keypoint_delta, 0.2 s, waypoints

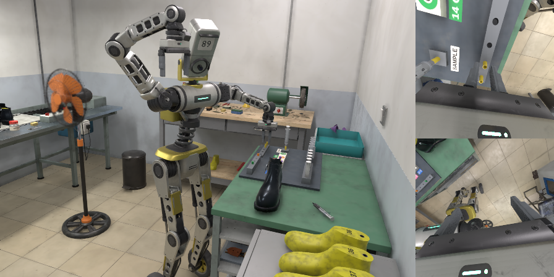R -122 108 1238, 0 100 0, -67 0 -74, 110. L 378 553 1867, 0 100 0, -94 1 35, 24. Base. Camera 624, 1 28 96, 100 -4 0

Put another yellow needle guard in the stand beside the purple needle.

R500500500 L501504503499500501499500501 B500500500
